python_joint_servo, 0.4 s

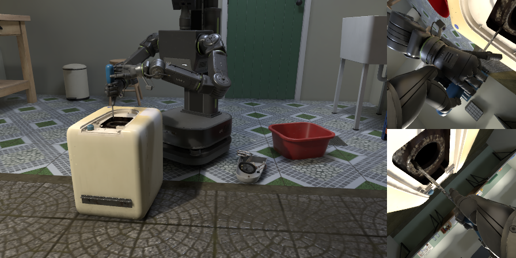R joints 55 14 -69 87 -16 -49 -23, 669 26 506, 94 -32 -7, 31 94 -16, 0, tips 53 82 65, 19 39 47, 4 37 67, -10 35 67, -25 46 70. L joints 46 35 -43 100 80 -29 -122, 629 51 577, 95 -32 1, 32 93 20, 25, tips 13 -21 104, 18 -59 106, 3 -57 105, -11 -54 102, -23 -51 91. Torso joints 228. Base. Camera 1472 1119 779, -76 -57 -31, -60 80 0
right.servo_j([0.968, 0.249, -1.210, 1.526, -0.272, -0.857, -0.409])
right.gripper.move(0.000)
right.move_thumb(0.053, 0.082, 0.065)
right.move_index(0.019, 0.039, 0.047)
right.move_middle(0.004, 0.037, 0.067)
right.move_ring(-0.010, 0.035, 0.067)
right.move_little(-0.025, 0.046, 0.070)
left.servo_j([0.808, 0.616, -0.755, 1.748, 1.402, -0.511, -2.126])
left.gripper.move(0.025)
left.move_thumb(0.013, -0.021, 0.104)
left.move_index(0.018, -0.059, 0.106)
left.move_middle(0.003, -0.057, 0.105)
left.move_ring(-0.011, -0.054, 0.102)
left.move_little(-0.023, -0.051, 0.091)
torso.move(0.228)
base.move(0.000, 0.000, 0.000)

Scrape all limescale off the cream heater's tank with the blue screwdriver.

right.servo_j([0.995, 0.219, -1.204, 1.416, -0.282, -0.773, -0.403])
right.move_thumb(0.054, 0.081, 0.067)
right.move_index(0.019, 0.041, 0.046)
right.move_middle(0.004, 0.036, 0.063)
right.move_ring(-0.010, 0.034, 0.063)
right.move_little(-0.025, 0.044, 0.068)
left.servo_j([0.855, 0.562, -0.756, 1.615, 1.487, -0.533, -2.255])
left.gripper.move(0.010)
left.move_thumb(0.012, -0.061, 0.083)
left.move_index(0.016, -0.030, 0.093)
left.move_middle(0.004, -0.046, 0.101)
left.move_ring(-0.010, -0.051, 0.101)
